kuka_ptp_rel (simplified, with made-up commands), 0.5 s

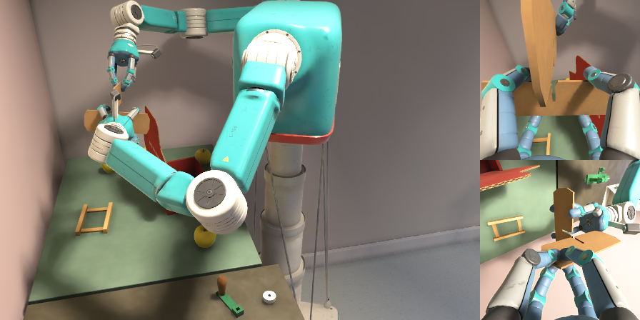R joints 83 16 -57 77 99 -65 5, 434 149 392, -12 66 -74, 45 70 56, 1, tips 0 -7 122, 7 0 123, 0 8 123, -7 0 123. L joints 5 54 -10 115 120 -46 64, 411 220 319, 34 -92 -17, -70 -37 61, 79, tips 0 47 123, 45 0 123, 0 -45 123, -46 0 124. Torso joints 564. Base. Camera -93 1146 733, 18 -87 -46, -98 -20 0

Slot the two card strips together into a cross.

R: GRIP(0.0)
L: PTP_REL {A1 4.92, A2 5.71, A3 -3.57, A4 2.24, A5 -4.11, A6 1.14, A7 9.07}
L: GRIP(63.0)
L: SET_thumb({thumb_x 0.0, thumb_y -1.0, thumb_z 0.0})
L: SET_index({index_x -0.7, index_y 1.0, index_z 0.5})
L: SET_ring({ring_x 1.1, ring_y 1.0, ring_z 0.0})
